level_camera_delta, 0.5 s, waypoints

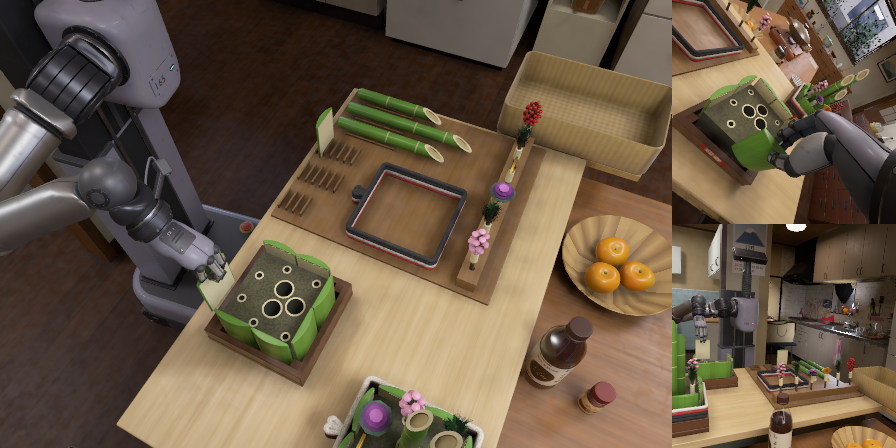R -226 678 378, 0 100 0, 89 0 -46, 7, tips 13 28 104, 20 48 105, 6 48 105, -9 35 47. Base. Camera 851, -4 83 56, 100 4 0

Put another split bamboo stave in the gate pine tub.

R499529500500500500493t501513496i499493497m499494497r500500500 B500500500
